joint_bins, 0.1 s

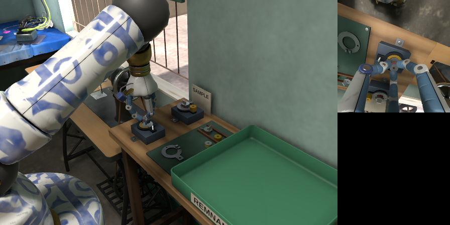R joints 9 60 56 91 -56 61 -11, 520 232 62, 0 -1 -100, 26 96 -1, 14, tips 0 -14 146, 13 8 146, -14 8 146. Torso joints 519. Base. Camera 47 -451 588, 54 65 -53, 75 -66 -5

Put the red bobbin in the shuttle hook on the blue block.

128 128 128 128 128 128 128 0 128 128 128 128 128 128 128 128 128 128 128 128 128
